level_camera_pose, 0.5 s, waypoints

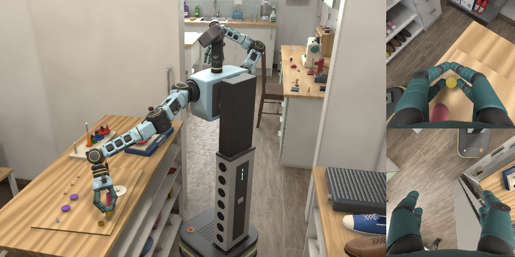R 137 582 2258, 0 100 0, -74 0 -67, 112, tips 19 -66 131, 19 66 131, -19 66 131, -19 -66 131. L -354 911 1138, 26 79 -55, -90 0 -43, 0, tips 19 5 131, 19 -7 131, -19 -16 131, -19 19 131. Base. Camera 979, 0 43 90, 100 1 0
R534645815500600500426500433112t500500500i500500500m500500500r500500500 L411728535526579445410500457000t500500500i500500500m500500500r500500500 B500500500

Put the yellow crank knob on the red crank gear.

L412725535526579445410500457000t500497498i500506498m500505498r500496499
